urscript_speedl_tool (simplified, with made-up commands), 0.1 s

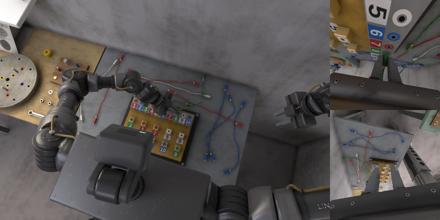R 369 831 224, -31 95 -4, 11 0 -99, 26. L 7 1146 353, 65 73 -22, 33 0 95, 13. Base. Camera 1238, -4 95 30, 100 4 0

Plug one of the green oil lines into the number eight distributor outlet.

right: speedl(in_tool([0.000, 0.000, 0.000, 0.00, 0.00, 0.00]), a=5)
right: rq_move(196)
left: speedl(in_tool([0.011, -0.003, 0.011, 0.00, 0.00, 0.00]), a=5)
left: rq_move(255)
set_base([0.000, 0.000, 0.00])
